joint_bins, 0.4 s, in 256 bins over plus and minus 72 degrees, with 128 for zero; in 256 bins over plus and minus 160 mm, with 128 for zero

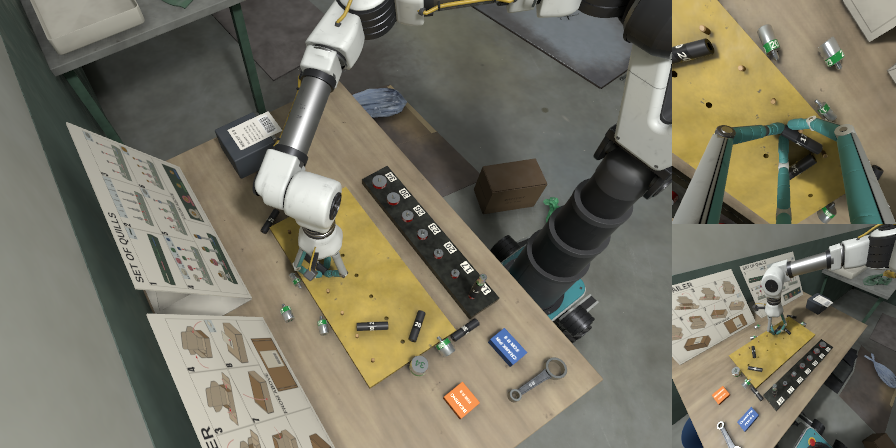R joints 81 43 -103 75 -92 70 -71, 582 -238 27, 0 -1 -100, 25 -97 1, 8, tips 0 -5 198, 11 6 199, -12 6 199. Torso joints 432. Base. Camera 765 130 946, -25 -43 -87, -82 57 -4

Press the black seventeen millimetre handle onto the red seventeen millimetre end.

128 127 128 129 127 128 130 0 128 128 128 128 128 128 128 128 128 128 128 128 128
